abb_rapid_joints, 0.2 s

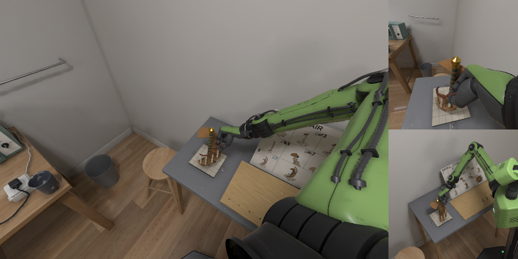R joints -46 106 108 2 124, 442 -340 165, -2 43 -90, 100 -1 -3, 0, tips 15 37 124, 17 54 126, 7 44 67, -10 41 60. Torso joints 760. Base. Head -29 46. Camera 121 -39 716, 61 -33 -72, -48 -88 0
MoveAbsJ [-45.6,106.4,108.5,2.3,124.2], vmax, fine, tool0;
g_MoveTo 0.0;
Set_thumb [15.1,36.8,124.3];
Set_index [16.8,53.5,125.9];
Set_middle [6.6,44.4,67.3];
Set_ring [-9.7,41.4,59.5];
Set_torso [759.5];
Set_base [0.0,0.0,0.0];
Set_head [-28.6,45.9];

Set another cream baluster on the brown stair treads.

MoveAbsJ [-45.6,106.3,108.3,2.5,124.1], vmax, fine, tool0;
Set_thumb [15.6,41.3,123.1];
Set_index [17.3,48.9,124.6];
Set_middle [6.6,44.4,66.8];
Set_ring [-9.6,41.8,59.1];
Set_torso [758.4];
